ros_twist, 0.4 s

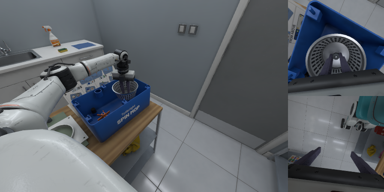R 301 -300 322, 0 0 -100, 0 100 0, 128. L 539 469 115, 0 0 -100, 45 -89 0, 27. Base. Head 34 40. Camera 140 48 569, 63 43 -65, 56 -83 0

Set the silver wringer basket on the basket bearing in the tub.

right_twist: {linear: {x: 0.000, y: 0.000, z: 0.000}, angular: {x: 0.00, y: 0.00, z: 0.00}}
right_gripper: {position: 0.128}
left_twist: {linear: {x: -0.004, y: -0.003, z: -0.005}, angular: {x: 0.01, y: -0.02, z: 0.00}}
left_gripper: {position: 0.018}
cmd_vel: {linear: {x: 0.000, y: 0.000}, angular: {z: 0.000}}
head: {pan: 0.00, tilt: 0.00}
